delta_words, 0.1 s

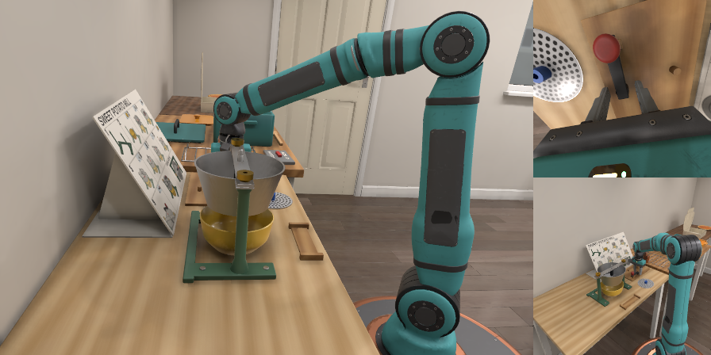R -79 402 1030, 0 100 0, -99 0 -14, 44. Camera 425, 3 34 94, 100 -8 0

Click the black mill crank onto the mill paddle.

R right 0 close 40
